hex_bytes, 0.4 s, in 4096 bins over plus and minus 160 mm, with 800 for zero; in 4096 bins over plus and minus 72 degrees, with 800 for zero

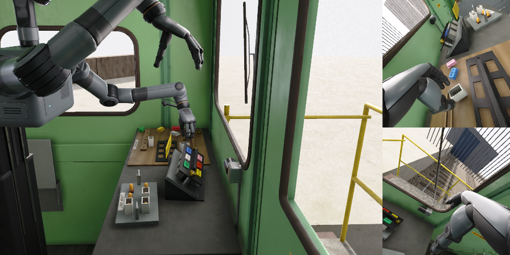R -38 120 947, 0 100 0, 100 0 -6, 96, tips 17 -13 122, 29 106 123, 6 107 125, -18 107 121. L -23 556 1557, -1 100 -1, -48 0 87, 36, tips 17 -20 124, 26 -73 125, 6 -74 124, -13 -40 67. Base. Camera 639, 0 31 95, 100 -1 0

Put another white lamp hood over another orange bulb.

80080080080080080000080080080080080080080080080080080080086D7BF8598008008009E6800800800800800800800800800800800800800800800
